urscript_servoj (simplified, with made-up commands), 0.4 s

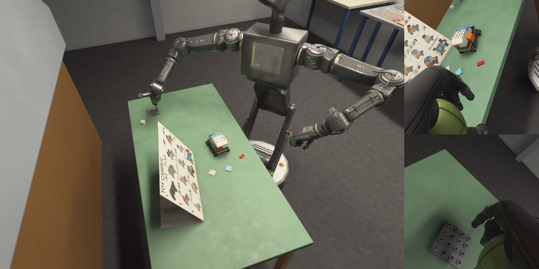R joints 55 73 -87 72 58 -80 133, 340 -637 794, 1 0 -100, -52 -86 0, 47, tips 15 4 123, 15 89 125, 6 44 74, -10 40 66, -21 39 60. L joints 81 81 -95 109 119 -59 -67, 369 301 942, 0 -1 -100, -12 99 -1, 25, tips 16 -19 124, 15 -74 125, 6 -44 74, -10 -40 66, -22 -39 59. Torso joints 455. Base. Camera 1228 384 1773, -58 -42 -69, -55 84 -5
right: servoj([0.9553, 1.2724, -1.5251, 1.2648, 1.0073, -1.3882, 2.3215])
right: rq_move(130)
right: set_thumb([0.015, 0.004, 0.123])
right: set_index([0.015, 0.089, 0.125])
right: set_middle([0.006, 0.044, 0.074])
right: set_ring([-0.010, 0.040, 0.066])
right: set_little([-0.021, 0.039, 0.060])
left: servoj([1.4194, 1.4053, -1.6556, 1.8965, 2.0834, -1.0313, -1.1770])
left: rq_move(189)
left: set_thumb([0.016, -0.019, 0.124])
left: set_index([0.015, -0.074, 0.125])
left: set_middle([0.006, -0.044, 0.074])
left: set_ring([-0.010, -0.040, 0.066])
left: set_little([-0.022, -0.039, 0.059])
set_torso([0.455])
set_base([0.000, 0.000, 0.0000])

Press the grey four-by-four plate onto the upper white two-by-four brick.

right: servoj([0.9368, 1.2622, -1.5245, 1.2347, 1.0259, -1.3805, 2.3427])
right: set_thumb([0.015, 0.005, 0.124])
right: set_little([-0.021, 0.038, 0.060])
left: rq_move(190)
left: set_index([0.015, -0.073, 0.125])
left: set_little([-0.021, -0.039, 0.059])
set_base([0.000, 0.000, 0.0001])
